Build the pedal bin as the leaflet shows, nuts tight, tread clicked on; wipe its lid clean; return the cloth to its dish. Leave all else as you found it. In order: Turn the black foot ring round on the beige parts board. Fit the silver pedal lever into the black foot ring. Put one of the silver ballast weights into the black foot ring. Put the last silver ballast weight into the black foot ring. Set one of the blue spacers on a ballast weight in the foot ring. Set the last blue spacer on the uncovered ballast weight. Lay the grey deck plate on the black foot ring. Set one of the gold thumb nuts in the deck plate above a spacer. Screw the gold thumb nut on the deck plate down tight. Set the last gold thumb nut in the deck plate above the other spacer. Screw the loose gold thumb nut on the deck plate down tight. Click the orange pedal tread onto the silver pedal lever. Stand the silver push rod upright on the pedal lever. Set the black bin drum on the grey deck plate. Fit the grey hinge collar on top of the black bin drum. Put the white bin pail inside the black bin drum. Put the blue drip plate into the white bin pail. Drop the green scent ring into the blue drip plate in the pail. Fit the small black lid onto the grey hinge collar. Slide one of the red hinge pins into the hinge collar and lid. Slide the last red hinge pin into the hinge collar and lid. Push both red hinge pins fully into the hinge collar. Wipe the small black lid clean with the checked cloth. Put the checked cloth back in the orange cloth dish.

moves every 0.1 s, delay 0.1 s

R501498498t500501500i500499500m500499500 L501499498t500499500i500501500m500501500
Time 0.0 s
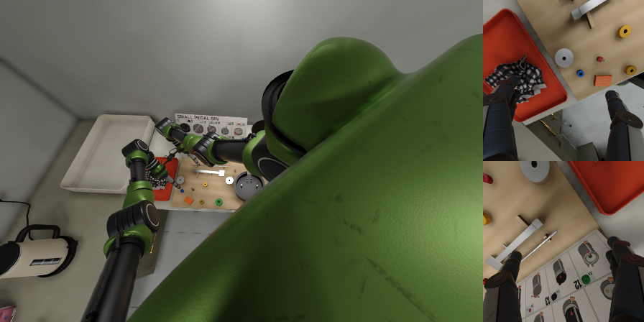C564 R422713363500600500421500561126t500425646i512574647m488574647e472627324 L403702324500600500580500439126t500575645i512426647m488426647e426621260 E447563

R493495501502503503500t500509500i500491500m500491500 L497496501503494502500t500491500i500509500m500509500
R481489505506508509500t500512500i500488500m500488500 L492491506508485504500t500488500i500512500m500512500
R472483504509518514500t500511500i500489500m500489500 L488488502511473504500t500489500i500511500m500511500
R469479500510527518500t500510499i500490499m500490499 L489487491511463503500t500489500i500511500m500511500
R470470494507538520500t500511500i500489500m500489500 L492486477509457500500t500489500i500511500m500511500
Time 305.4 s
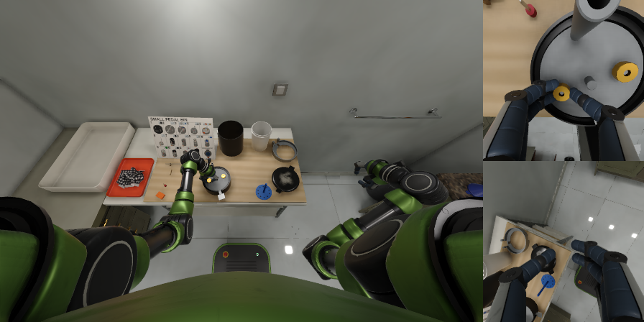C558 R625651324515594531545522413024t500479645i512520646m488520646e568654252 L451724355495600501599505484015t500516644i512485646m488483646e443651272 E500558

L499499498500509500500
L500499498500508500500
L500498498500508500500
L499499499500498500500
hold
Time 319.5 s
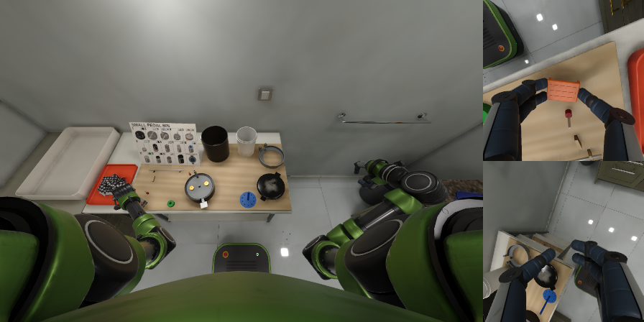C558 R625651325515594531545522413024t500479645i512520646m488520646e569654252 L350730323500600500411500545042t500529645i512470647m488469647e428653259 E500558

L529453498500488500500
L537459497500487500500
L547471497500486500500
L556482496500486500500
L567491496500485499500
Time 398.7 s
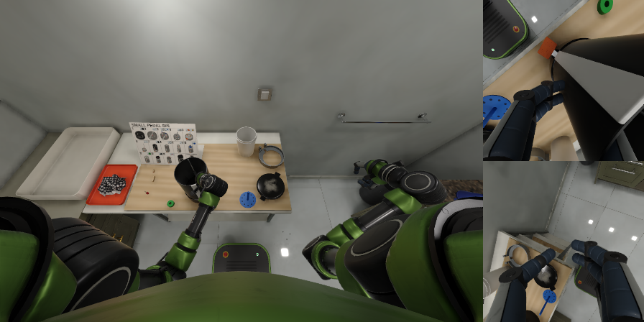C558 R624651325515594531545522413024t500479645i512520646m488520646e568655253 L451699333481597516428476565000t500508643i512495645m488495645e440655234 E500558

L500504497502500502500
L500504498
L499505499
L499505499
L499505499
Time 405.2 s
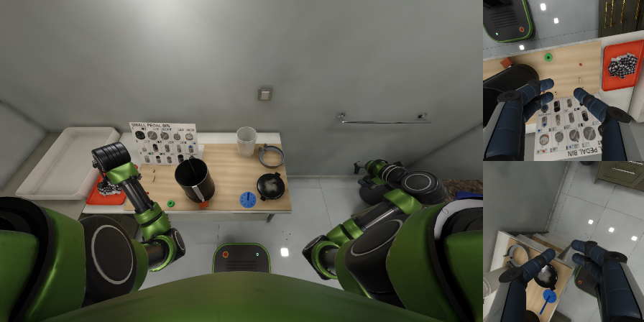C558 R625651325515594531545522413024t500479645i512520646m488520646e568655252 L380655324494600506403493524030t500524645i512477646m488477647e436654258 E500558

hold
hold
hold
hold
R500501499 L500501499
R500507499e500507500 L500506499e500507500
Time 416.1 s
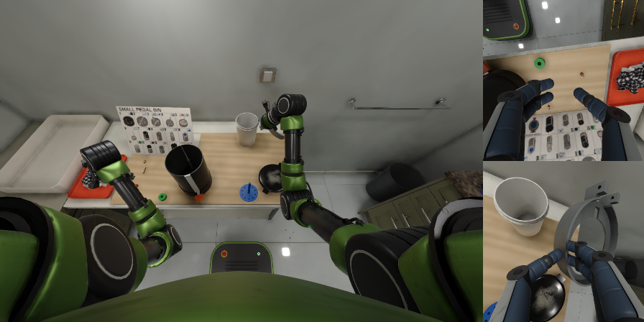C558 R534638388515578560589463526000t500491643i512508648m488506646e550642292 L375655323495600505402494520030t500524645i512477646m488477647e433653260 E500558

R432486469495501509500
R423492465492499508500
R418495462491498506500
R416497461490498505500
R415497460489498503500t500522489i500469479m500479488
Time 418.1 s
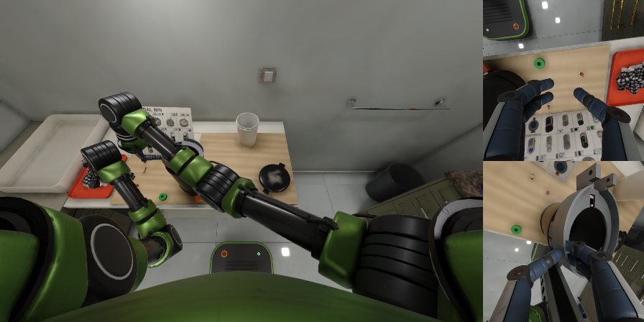C558 R420632337529595515583467545000t500491643i512506647m488508647e486602291 L375655323495600505402494520030t500524645i512477646m488477647e435653260 E500558

hold
hold
hold
hold
hold
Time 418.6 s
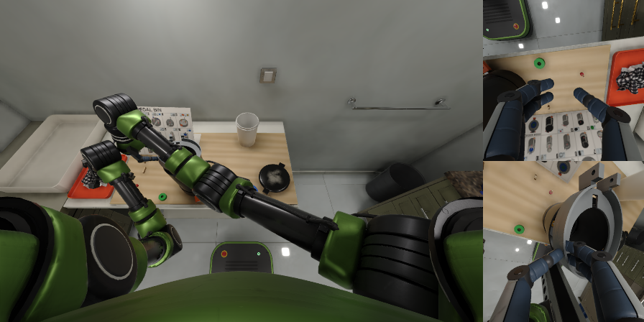C558 R418632336529595515583468545000t500491643i512506647m488507647e485601290 L375655323495600505402494520030t500524645i512477646m488477647e434653260 E500558

hold
R503498499502501500500
R505499500504503501500
R507500500505504502500
R508501500505504502500t500520491i500471479m500475485
R509501500505504503500
R508502499505503502500
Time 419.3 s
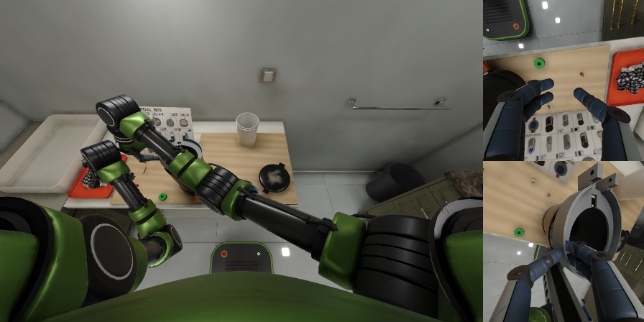C558 R419633337528595517585468541000t500491643i512505647m488507647e487605289 L375655323495600505402494520030t500524645i512477646m488477647e434653260 E500558

R505503499
R503505498
R501505498
R500506497
R499506497
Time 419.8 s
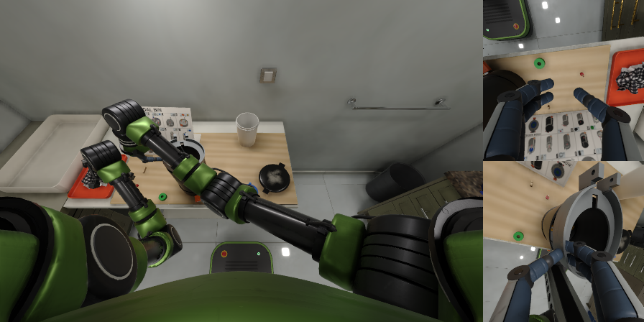C558 R421635337526595520587468537000t500491643i512505647m488507647e489609288 L375655323495600505402494520030t500524645i512477646m488477647e434653260 E500558

R499506497
R499506497501500499500
R499506497
R499506497
R499506498
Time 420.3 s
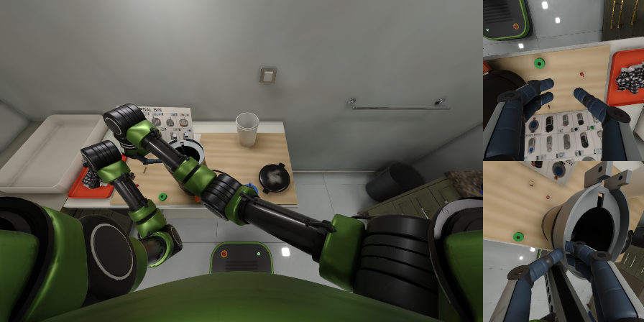C558 R420638337526594520587468537000t500491644i512505646m488506646e488610287 L375655323495600505402494520030t500524645i512477646m488477647e434653260 E500558

R499507498
R499507498
R500507498
hold
R501503498
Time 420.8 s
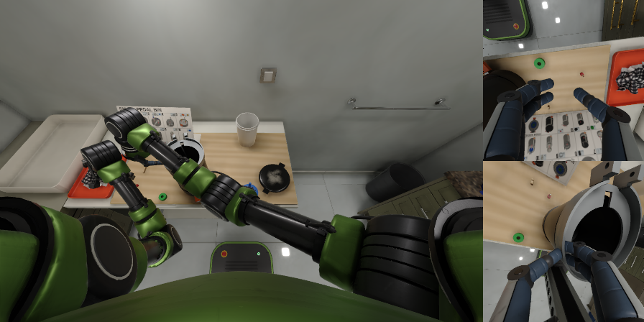C558 R419641336527594521587467537000t500491644i512504646m488506646e489610287 L375655323495600505402494520030t500524645i512477646m488477647e434653261 E500558

hold
hold
hold
hold
hold
hold
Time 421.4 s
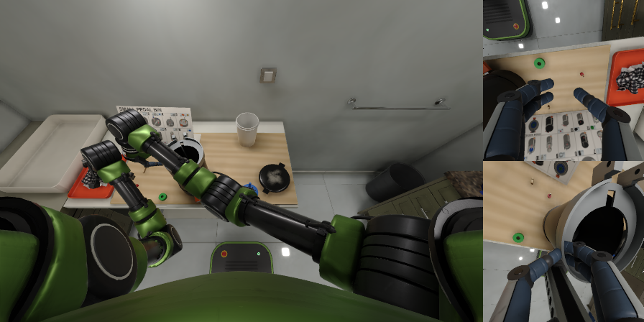C558 R419642336527594521587467537000t500490644i512504646m488505646e489611287 L375655323495600505402494520030t500524645i512477646m488477647e434653260 E500558

R502499498
R502500498
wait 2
R500498497497498500500
R499496497494496501500
R499495498494496501500
hold
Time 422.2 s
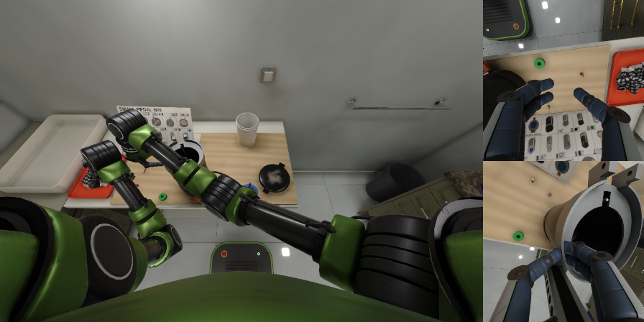C558 R419642336526595519586468539000t500490644i512504646m488506646e489610287 L375655323495600505402494520030t500524645i512477646m488477647e434653261 E500558

hold
R500496498
hold
hold
hold
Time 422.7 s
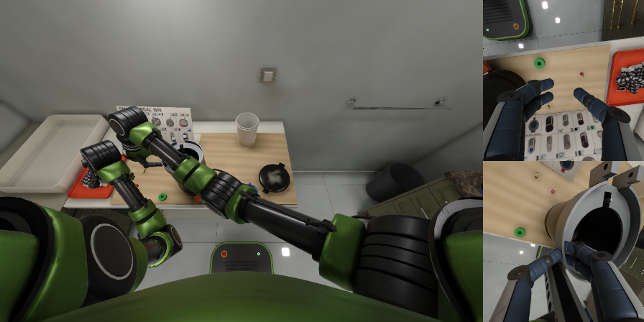C558 R419642335525595516586470542000t500490644i512504646m488506646e488609288 L375655323495600505402494520030t500524645i512477646m488477647e434653260 E500558

R500497499501500499500
R499498499502500496500
R499499499504500494500
R499500499504499494500
R499501499
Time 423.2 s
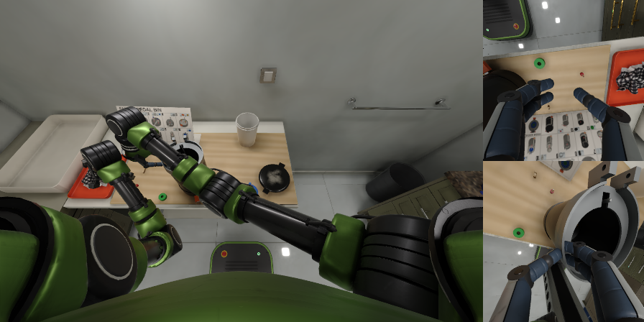C558 R418642336528595517585467542000t500490644i512504646m488506646e487608288 L375655323495600505402494520030t500524645i512477646m488477647e434653260 E500558

R500502499
R501502498
R501502498501500500500
R501503498
hold
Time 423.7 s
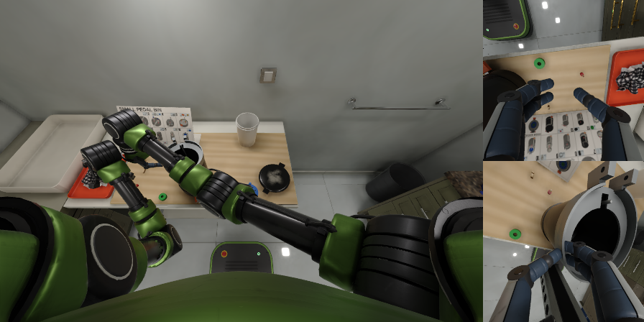C558 R418643336531593519583464542000t500490644i512504646m488505646e486607287 L375655323495600505402494520030t500524645i512477646m488477647e434653260 E500558

hold
hold
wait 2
R501500499502500499500
R502500498503500499500
R502501498
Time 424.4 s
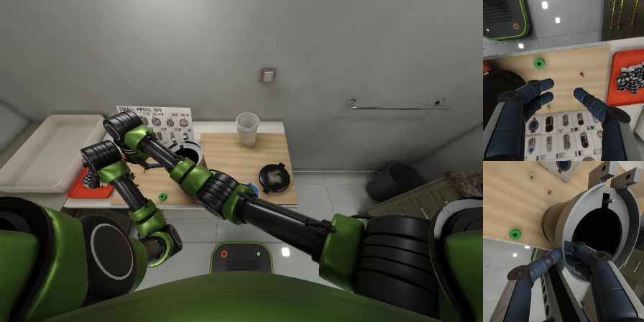C558 R418644336531593519584464541000t500490644i512504646m488505646e487607287 L375655323495600505402494520030t500524645i512477646m488477647e434653260 E500558

R502500498503500499500
hold
R501499499
hold
hold
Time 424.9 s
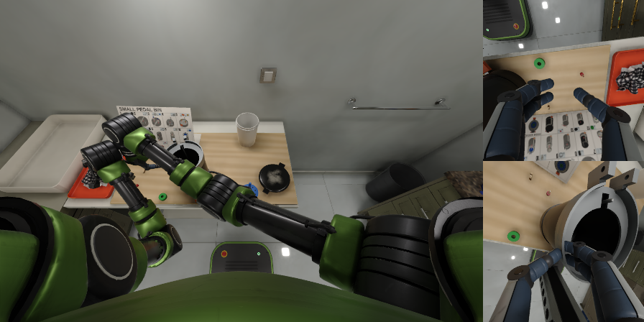C558 R418645336532592522583462540000t500490644i512504646m488505646e487608286 L375655323495600505402494520030t500524645i512477646m488477647e434653261 E500558

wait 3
Rt500511496i500485492m500488494
Rt500501500i500499500m500499500
Rt500498500i500501500m500501500
Rt500497500i500502500m500502500
Rt500496500i500503499m500503499
Rt500494500i500509499m500508499
Rt500493500i500509500m500508500
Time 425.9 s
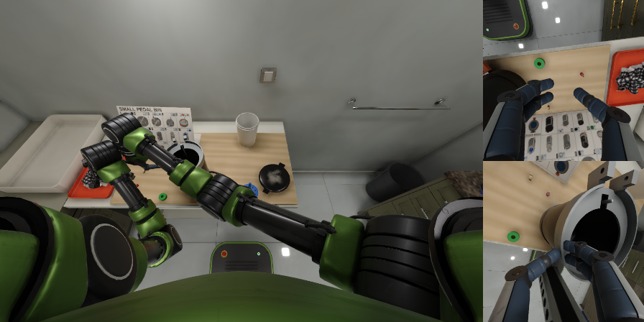C558 R418645336532592522583461540004t500486645i512507646m488508646e486608286 L375655323495600505402494520030t500524645i512477646m488477647e434653261 E500558

Rt500496501
Rt500500501
hold
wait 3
R502498498
R502497498
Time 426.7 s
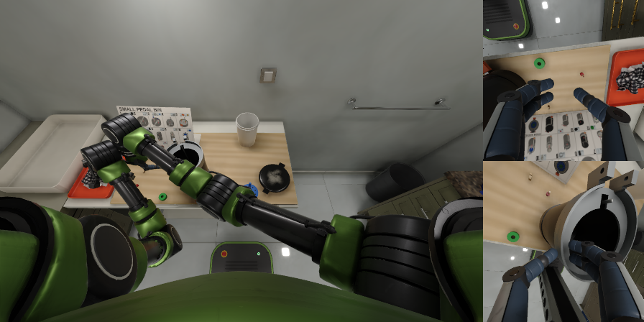C558 R418645336532592522583461540016t500482646i512516646m488516646e486608286 L375655323495600505402494520030t500524645i512477646m488477647e434653261 E500558

hold
R501498499
R501498499
hold
hold
hold
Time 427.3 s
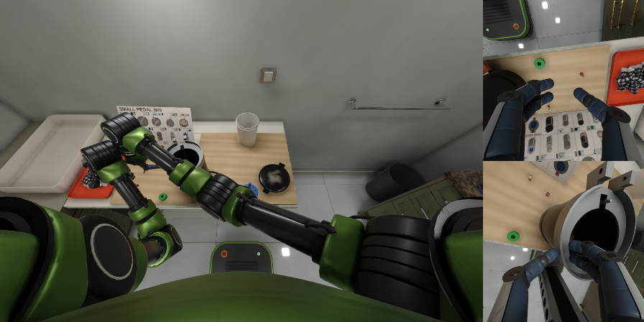C558 R418644336532592522583461540016t500482646i512516646m488516646e486608286 L375655323495600505402494520030t500524645i512477646m488477647e434653261 E500558

L498499493
L494499486
L488499475
L483499466
L478499456
L475499450
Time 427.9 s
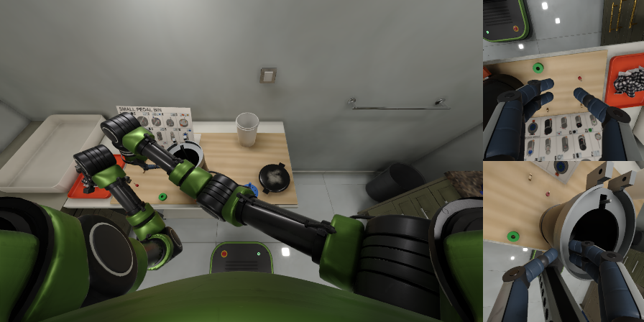C558 R418644335532592522583461540016t500482646i512516646m488516646e486608286 L372655317495600506402494520030t500524645i512477646m488477647e434654258 E500558

L475499449
L477499454
L482499463
L487499473
L493499483
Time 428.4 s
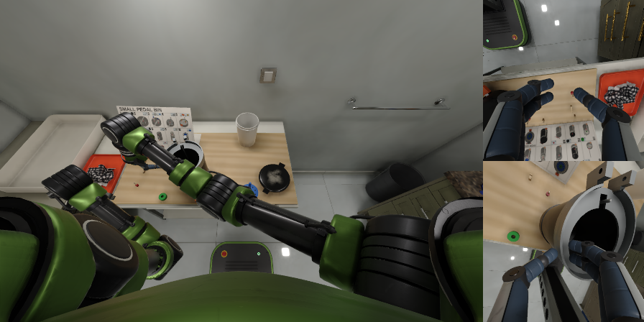C558 R418644336532592522583461540016t500482646i512516646m488516646e486608286 L363655300495600506402494520030t500524645i512477646m488477647e436655252 E500558

L497499491
hold
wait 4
L502498499
hold
hold
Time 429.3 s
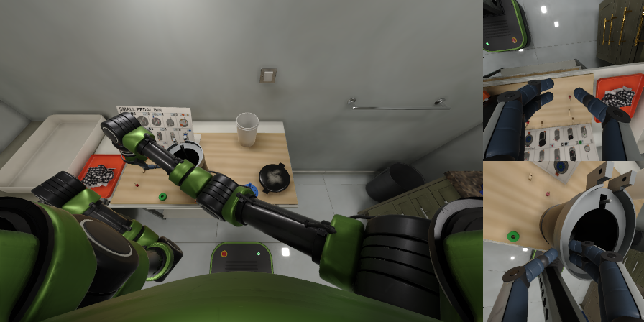C558 R418644336532592522583461540016t500482646i512516646m488516646e486608286 L361655296495600505402494520030t500524645i512477646m488477647e436655251 E500558

L502499499
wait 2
R501494499
R501488499
R501480499
R502476499
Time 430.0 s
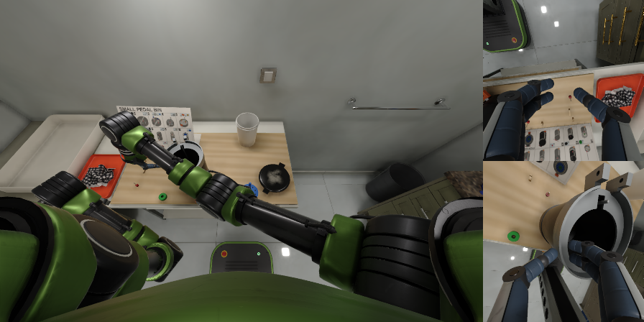C558 R418642336532592522583461540016t500482646i512516646m488516646e486607286 L361654296495600505402494520030t500524645i512477646m488477647e436655251 E500558

R502480498
hold
hold
hold
hold
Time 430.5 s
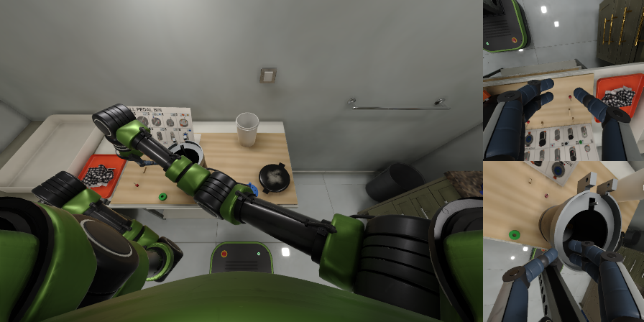C558 R418637336532592522583461540016t500482646i512516646m488516646e485605287 L361654296495600505402494520030t500524645i512477646m488477647e436655251 E500558

hold
R508498503498501504500t500492500i500509500m500509500
R515497507496502508500t500483500i500517500m500517500
R527497514492505513500t500476500i500524500m500525500
R536496519489506517500t500473500i500527500m500528500
R542495523488508520500t500472500i500529500m500529500
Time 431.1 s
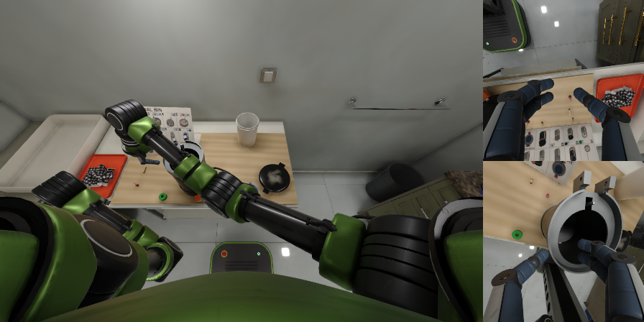C558 R423636338524595517587471539052t500464646i512534647m488534647e489609289 L361655296495600505402494520030t500524645i512477646m488477647e436655251 E500558

R543495523487508520500t500473500i500529500m500526500
R536496519489507518500t500477499m500523500
R528497514492505513500i500514499
R517498507495503508500
hold
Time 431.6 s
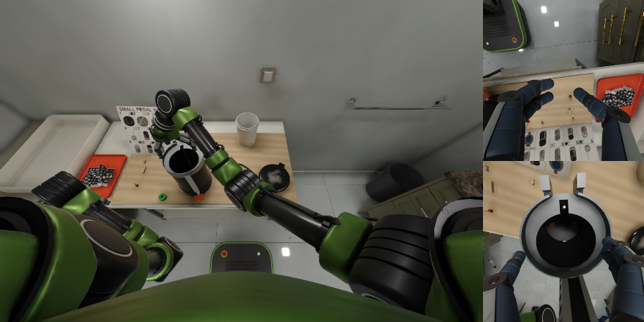C558 R435635346502600501594498533121t500430646i512567647m488569647e503619296 L361654296495600505402494520030t500524645i512477646m488477647e435655250 E500558

Ri500502500
R502499500
hold
hold
hold
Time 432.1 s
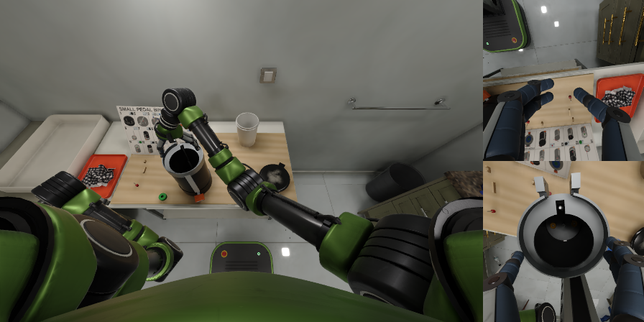C558 R437635347500600500595500533124t500429645i512570647m488570647e506620297 L361655296495600505402494520030t500524645i512477646m488477647e436655251 E500558

R501503499
R502508498
R502513498
R502515498
R502515499
R502514499
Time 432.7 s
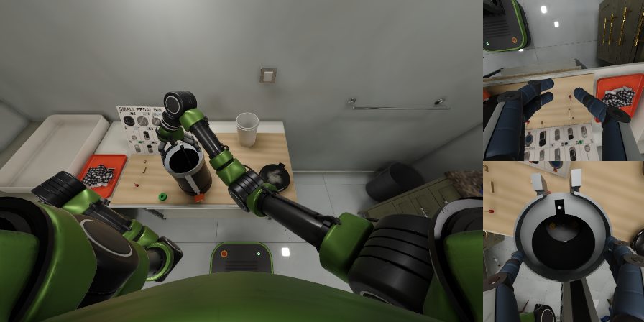C558 R437638346500600500595500533124t500429645i512570647m488570647e507622296 L361654296495600505402494520030t500524645i512477646m488477647e436655251 E500558

R501513499
R501512499
hold
hold
hold
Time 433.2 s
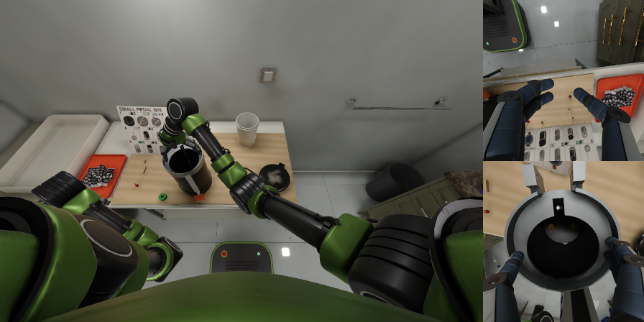C558 R437643347500600500595500533124t500429645i512570647m488570647e508624295 L361654296495600505402494520030t500524645i512477646m488477647e435655251 E500558

hold
hold
R501501499
R501502499
R501504498
R501505498
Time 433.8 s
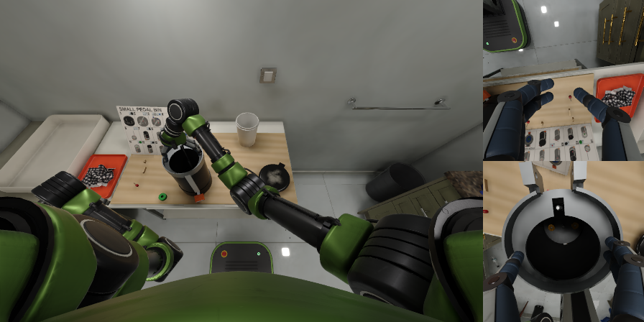C558 R437644347500600500595500533124t500429645i512570647m488570647e508624295 L361654296495600505402494520030t500524645i512477646m488477647e435655251 E500558

R501505498
R501505499
R501505499
R501505499
R502507499
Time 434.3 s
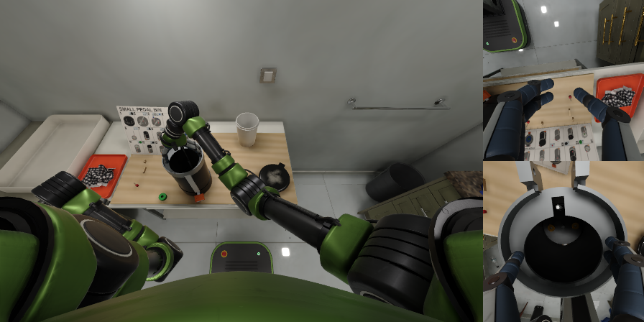C558 R437646347500600500595500533125t500429645i512571647m488570647e508625295 L361654296495600505402494520030t500524645i512477646m488477647e435655251 E500558

R502508499i500499500m500499500
R502510499500500501500
R502512499
Ri500498501
R502512500m500498501
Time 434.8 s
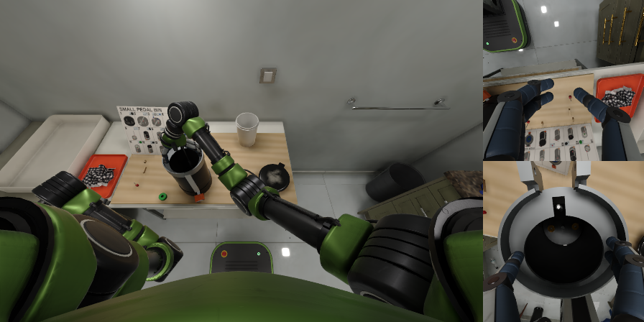C558 R436647347500600501595499532126t500429645i512571646m488571646e508625295 L360655296495600506402494520030t500524645i512477646m488477647e435655251 E500558

Ri500497501
Rm500497501
hold
Rt500500501i500496502m500496502
hold
R503509500
R503503500m500496502
R503494500i500495501
R503483500t500501500m500496502
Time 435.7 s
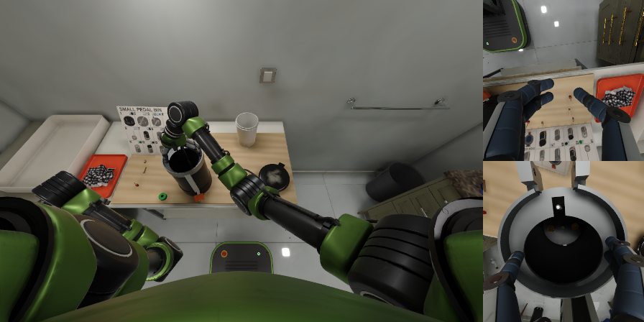C558 R436646347500600501595499532125t500428646i512570647m488570647e507624295 L360655296495600506402494520030t500524645i512477646m488477647e435655252 E500558

R503475499t500503501i500497501m500497501
R503472498t500506502i500497501m500496501
R503478497t500500499i500503499m500502498
Rt500498499m500503499
hold
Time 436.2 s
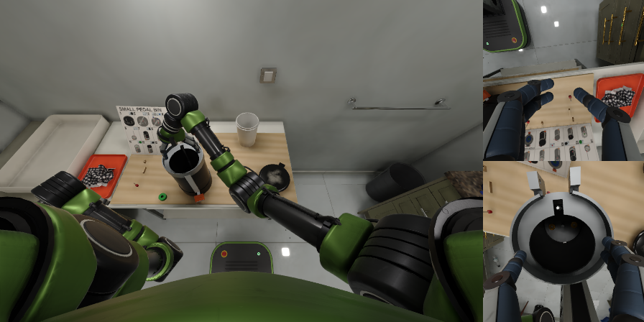C558 R437639346500600500595500533118t500432647i512567647m488567648e507623296 L361654296495600505402494520030t500524645i512477646m488477647e435655251 E500558

hold
hold
hold
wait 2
Rt500498499i500502499m500502499
Rt500490496i500511496m500511496
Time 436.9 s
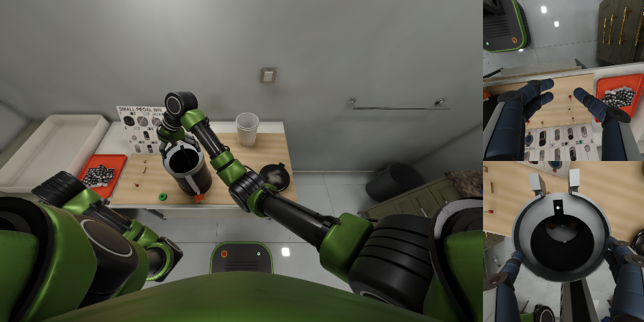C558 R437638347500600500595500533124t500429646i512570646m488570647e507622296 L361654296495600505402494520030t500524645i512477646m488477647e435655251 E500558

Rt500479489i500522490m500522489
Rt500473484i500528485m500528484
Rt500477485i500523485m500523485
Ri500514490
Rt500494495
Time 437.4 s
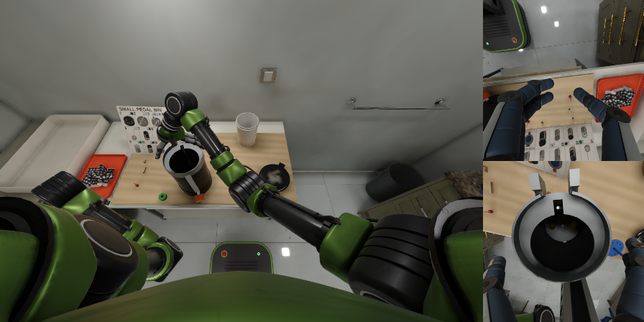C558 R437638347500600500595500533126t500403632i512596634m488596633e507622296 L361654296495600505402494520030t500524645i512477646m488477647e435655251 E500558

hold
hold
R505494503500502500500t500509506i500490506m500490506
R509489508500505500500t500513509i500487508m500487508
R517483515500509500500i500487508m500487508
R525480523500513500500t500511508i500488508m500488508
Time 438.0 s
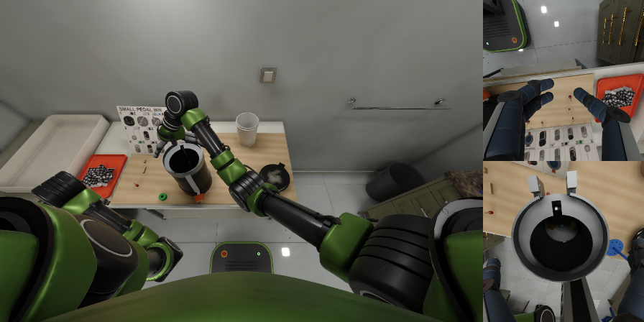C558 R438637348500600500595500531126t500404632i512595633m488594634e507622297 L361654296495600505402494520030t500524645i512477646m488477647e436655251 E500558

R536482534500517500500t500511508i500489508m500489508
R545485544500521500500t500508504i500494503m500495503
R554491554500524499500t500504502i500497501m500498501
R561495561500527499500t500508504i500494503m500494503
R565497566500528499500t500518507i500486506m500486506
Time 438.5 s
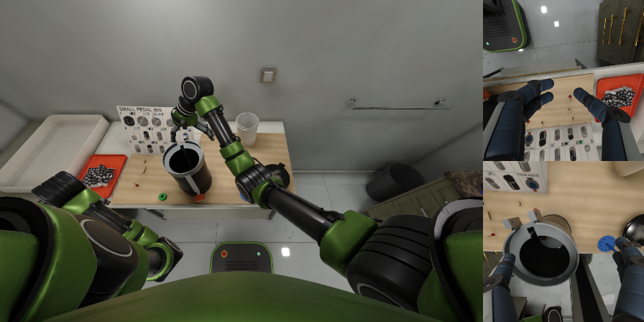C558 R451631361500600500600500508126t500418641i512582641m488582642e513620303 L361654296495600505402494520030t500524645i512477646m488477647e436655251 E500558

R567499567501529500500t500499500i500501500m500501500
R568499567501529500500t500509504i500492504m500492504
R568499567501529499500t500492497i500505498m500505498
R568498567501529499500t500495498i500503499m500503499
R567500566500529499500
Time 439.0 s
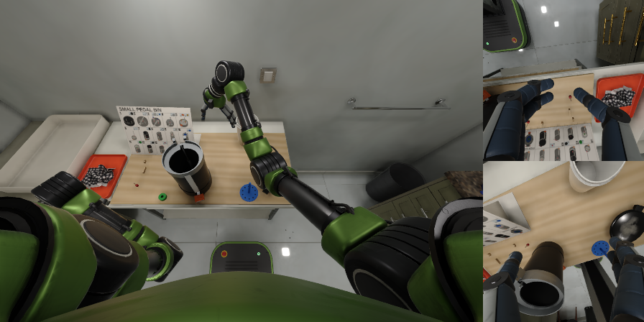C558 R476630388500600499595499470126t500427646i512575645m488575646e524616313 L360654296495600505402494520030t500524645i512477646m488477647e435655250 E500558

R563506563500529500500t500496498
R558514558501528500500
R549526548501527499500
R541536539501525499500
R530541528501522499500
